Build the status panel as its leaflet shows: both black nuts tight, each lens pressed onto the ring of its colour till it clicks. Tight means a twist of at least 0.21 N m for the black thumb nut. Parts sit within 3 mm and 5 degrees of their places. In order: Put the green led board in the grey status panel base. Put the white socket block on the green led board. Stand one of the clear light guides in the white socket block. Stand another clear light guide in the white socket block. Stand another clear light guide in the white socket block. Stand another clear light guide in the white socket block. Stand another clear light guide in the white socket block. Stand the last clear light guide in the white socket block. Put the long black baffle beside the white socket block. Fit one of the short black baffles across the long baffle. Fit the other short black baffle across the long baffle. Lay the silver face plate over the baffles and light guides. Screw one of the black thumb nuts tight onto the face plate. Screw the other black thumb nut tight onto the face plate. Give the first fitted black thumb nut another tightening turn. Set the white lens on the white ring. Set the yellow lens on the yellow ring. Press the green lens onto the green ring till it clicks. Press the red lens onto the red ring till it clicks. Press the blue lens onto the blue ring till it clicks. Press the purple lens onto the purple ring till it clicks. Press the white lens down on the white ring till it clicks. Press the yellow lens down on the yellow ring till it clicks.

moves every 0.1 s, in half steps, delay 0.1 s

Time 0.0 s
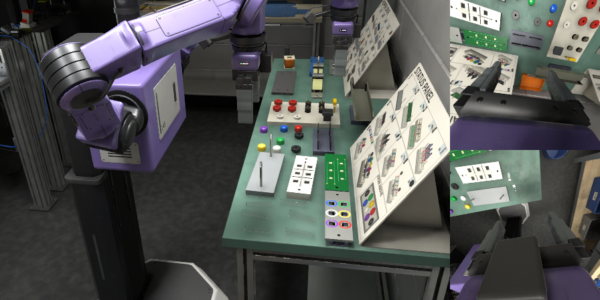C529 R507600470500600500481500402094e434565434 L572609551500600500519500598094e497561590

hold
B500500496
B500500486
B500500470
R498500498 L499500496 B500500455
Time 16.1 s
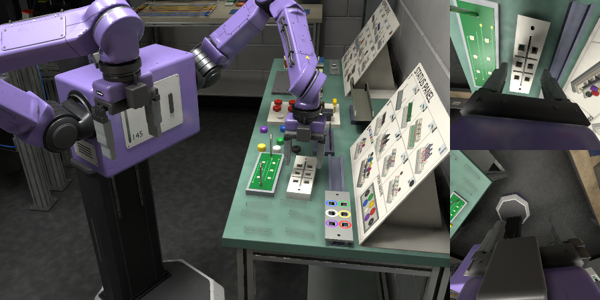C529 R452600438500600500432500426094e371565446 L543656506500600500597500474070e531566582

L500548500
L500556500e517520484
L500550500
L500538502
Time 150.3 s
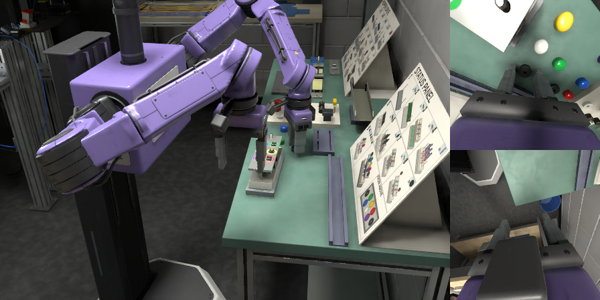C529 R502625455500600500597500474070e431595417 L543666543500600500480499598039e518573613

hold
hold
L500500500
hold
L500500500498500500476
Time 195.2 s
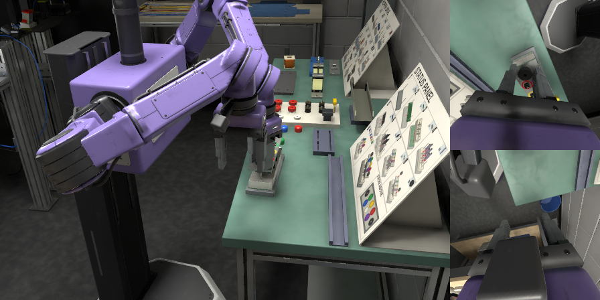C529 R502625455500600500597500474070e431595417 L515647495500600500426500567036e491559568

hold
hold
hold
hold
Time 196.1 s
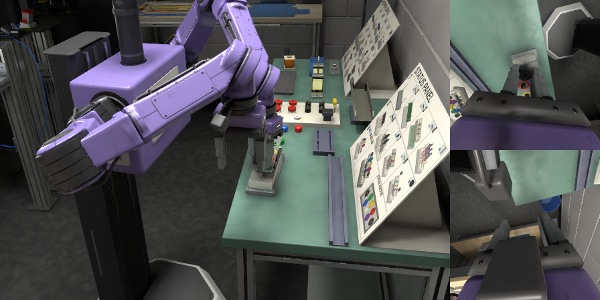C529 R502625455500600500597500474070e431595417 L514647495500600501435500576027e495561570

L500500500500654500496e570536528
L500500500500656502500
L500500500500656502500
L500500500500656502500e564550521
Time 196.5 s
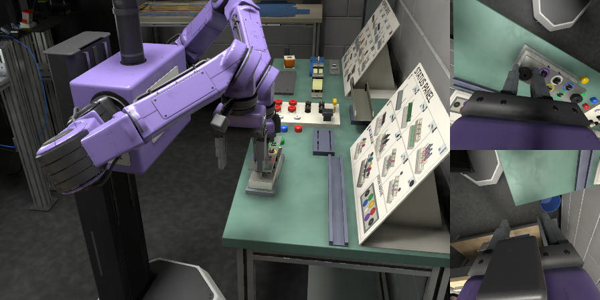C529 R502625455500600500597500474070e431595417 L514647495501600500511499599027e505566574

L500500500500656502500
L500500500500656502500e558558518
L500500500500656502500
L500500500500656500500e551564510
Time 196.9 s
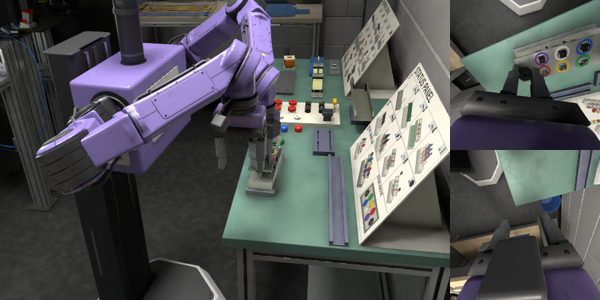C529 R502625455500600500597500474070e431595417 L515647495500600500581500559027e513574577

L500500500500656500500
L500500500500656500500e541566507
L500500500500656500500
L500500500500656500500e534570502
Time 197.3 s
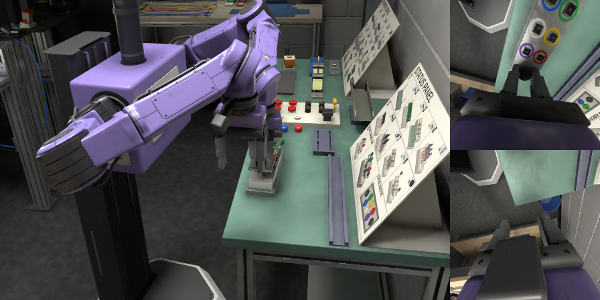C529 R502625455500600500597500474070e431595417 L515647495500600500598500480027e520584578

L500500500500656500500
L500500500502656502500e526570500
L500500500502656502500
L500500500502656500500e517570493
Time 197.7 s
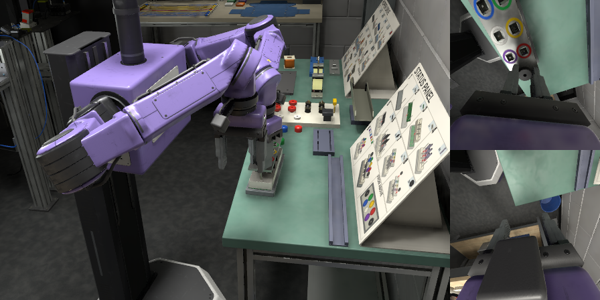C529 R502625455500600500597500474070e431595417 L515647495500600500551500414027e524594578

L500500500500656500500
L500500500500656500500e511570492
L500500500500656502500
L500500500500654502500e504566488
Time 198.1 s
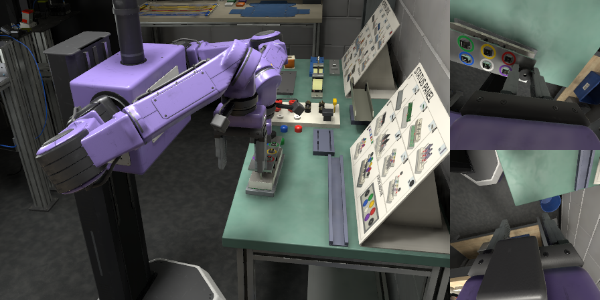C529 R502625455500600500597500474070e431595417 L515647495501600501471501404027e526604577

L500500500500654502500
L500500500500656500500e498568486
L500500500500656500500
L500500500500648502500
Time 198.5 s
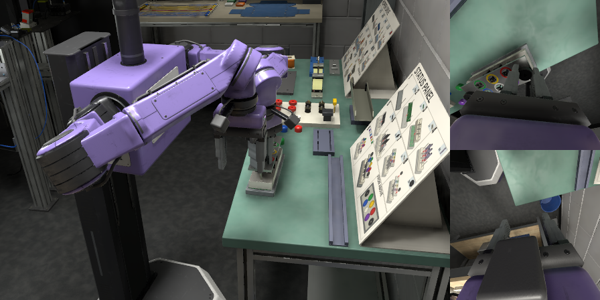C529 R502625455500600500597500474070e431595417 L515647495500600501410501456027e526614575

L500500500500610502500e497532495
L500500500500558502515
L500500500500482500509
L500500502500418500500e506464515
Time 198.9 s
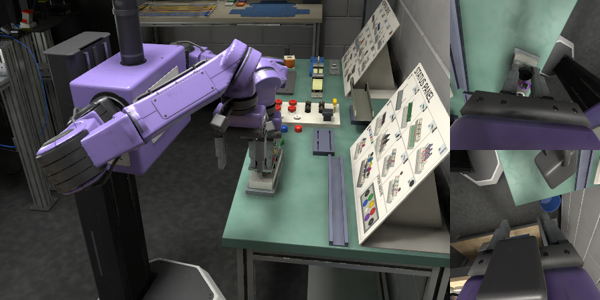C529 R502625455500600500597500474070e431595417 L515647495500600501401500510042e526617574

L500498502498374500500
L500498502498354500500
L500498500498348500500e501436516
L500498500500346500500
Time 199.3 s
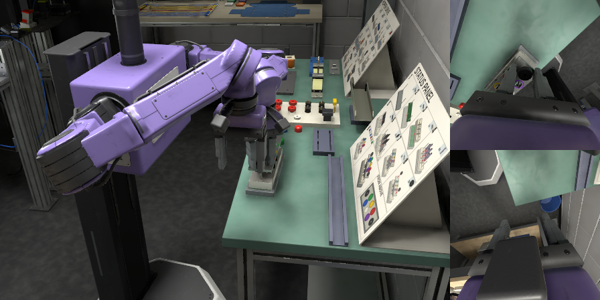C529 R502625455500600500597500474070e431595417 L515647495500600500413501451036e526608576

L500500500500344500500e494438511
L500500500500344500500
L500500500500344500500e487436506
L500498500498344500500
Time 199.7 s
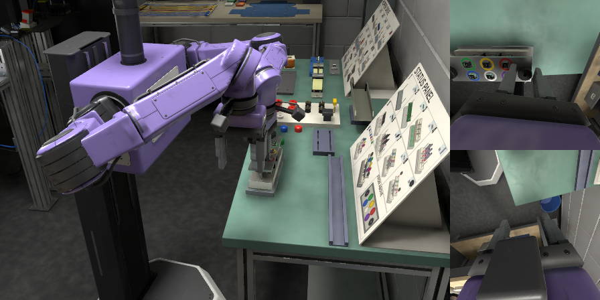C529 R502625455500600500597500474070e431595417 L515648495500600501477501403036e525598578

L502498500498344500500e481436505
L500498500500344500500
L500498500500344500500e475440502
L500498500500344500500
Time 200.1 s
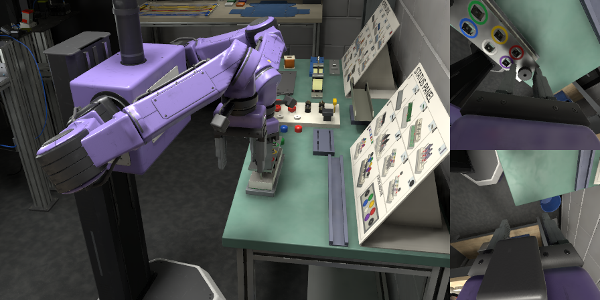C529 R502625455500600500597500474070e431595417 L515648495500600500556500417036e522588578

L502500500500344500500e468440497
L500500502500344500500
L500500502500344500500e461440494
L500498500500344500500
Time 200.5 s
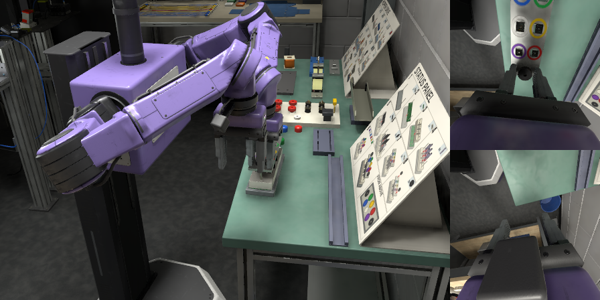C529 R502625455500600500597500474070e431595417 L515648495500600501599500486036e516578577

L500498500500344500500e453446488
L500498500500344500500
L502498500498344498500e448450485
L502498500498344498500
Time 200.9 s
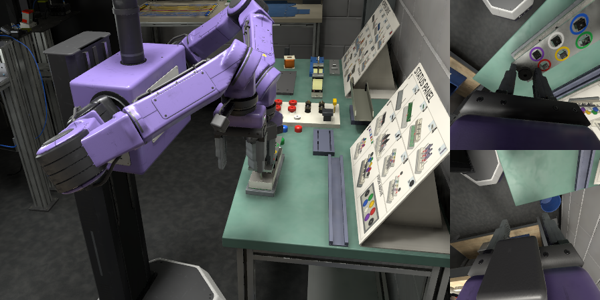C529 R502625455500600500597500474070e431595417 L514648495500600501577500564036e508570575

L500498500500344500500
L500500500500344500500e437460478
L500500500500344500500
L500500500500344500500
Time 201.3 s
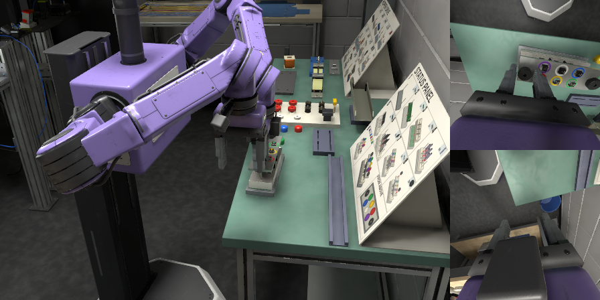C529 R502625455500600500597500474070e431595417 L514647495500600501505499600036e499563571

L502498500498344498500e445476479
L502498500498352498500e456482483
L502498500500390500500
L502500500500436500500
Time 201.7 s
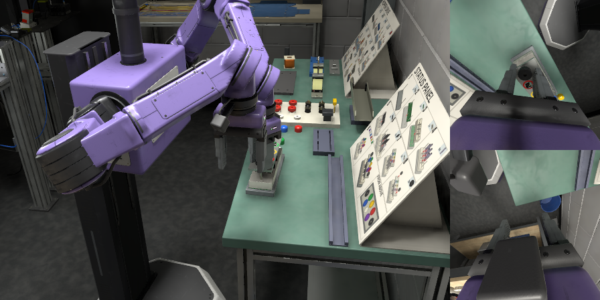C529 R502625455500600500597500474070e431595417 L515647495500600500431500572036e491560568

hold
hold
hold
hold
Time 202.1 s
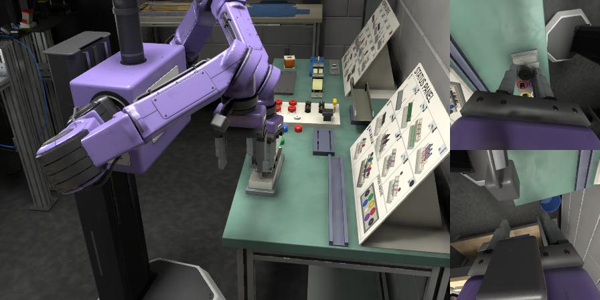C529 R502625455500600500597500474070e431595417 L515647495500600500418500558036e490559568

hold
L500500502500546500488
L498500502500592500500
L498500502500632500500e561524526
L500500500500648500500
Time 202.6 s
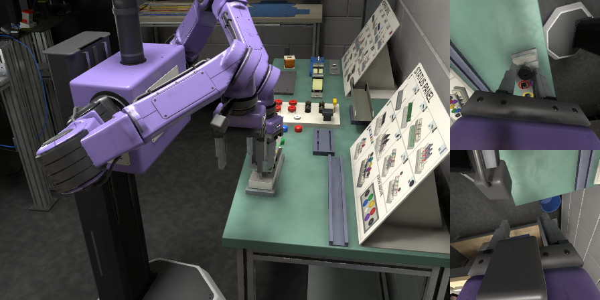C529 R502625455500600500597500474070e431595417 L515647495500600500436500577036e494561570

L502500500500654500500
L502500500500654500500e569542525
L502500500500654500500
L502500500500654502496
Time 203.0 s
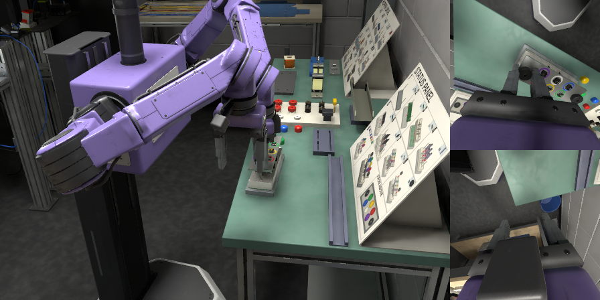C529 R502625455500600500597500474070e431595417 L514647495501600500512500599027e505566574

L502500500500656502500e560554518
L502500500502656502500
L502500500500656500500e555562513
L502500500500656500500
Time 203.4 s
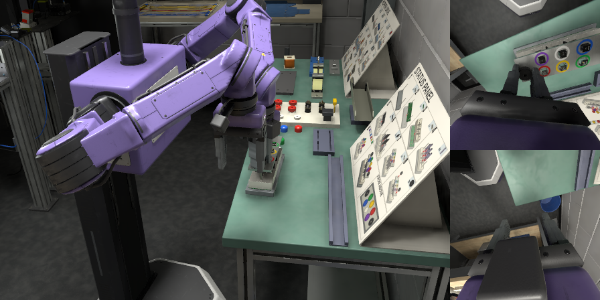C529 R502625455500600500597500474070e431595417 L514647495500600501581500559027e513574577

L502500500500656500500e547564510
L502500500500656502500
L502500500500656502500e540568504
L500500500500656502500
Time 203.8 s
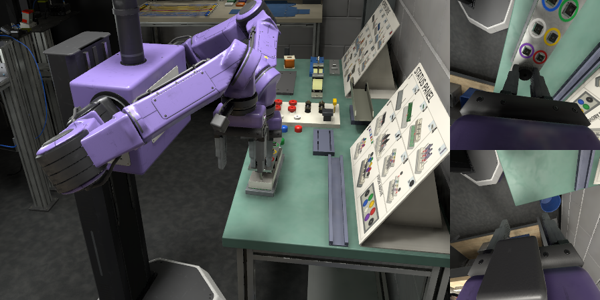C529 R502625455500600500597500474070e431595417 L515648495500600501598500480027e520584578

L500500500500656500500e530568501
L500500500500656500500
L500500500500656502500e523572498
L500500500500656502500
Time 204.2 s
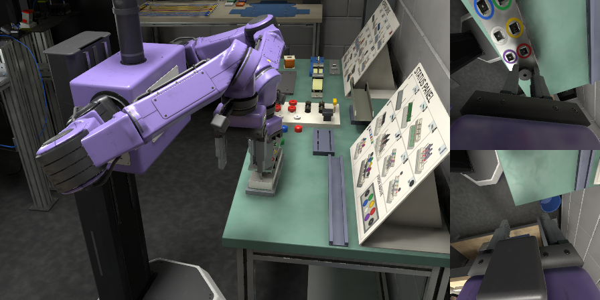C529 R502625455500600500597500474070e431595417 L515648495501600501551500414027e524594578

L500500500500656502500e515570494
L500500500500656500500
L500502500500656500500e508570489
L500502500500656500500
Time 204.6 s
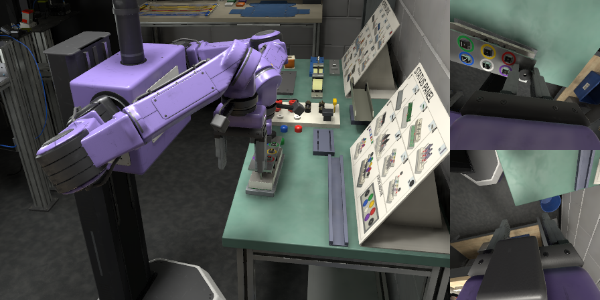C529 R502625455500600500597500474070e431595417 L515648495500600501471501404027e526604577

L500502502500656502500e502572486
L500502502500656502500
L500502502500656502500e495570483
L500502502500648502500e495552491
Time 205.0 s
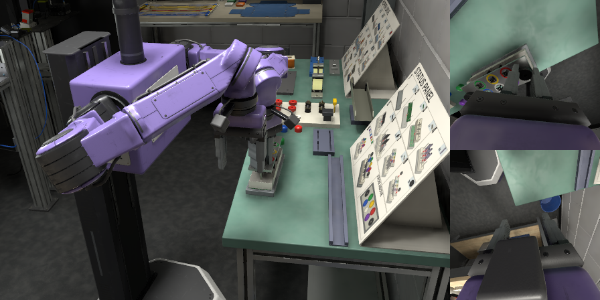C529 R502625455500600500597500474070e431594417 L515648495500600501410501457027e526614575

L500502502500610502500
L500502502500556500515
L500500502500482500509
L500500502500418500500
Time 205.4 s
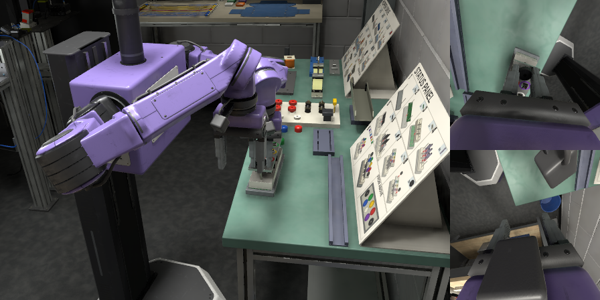C529 R502625455500600500597500474070e431595417 L515648495500600500401500510038e526618574

L498498500500374500500e505440517
L500498500498354500500
L500498500498346500500e500434512
L500498500498346500500
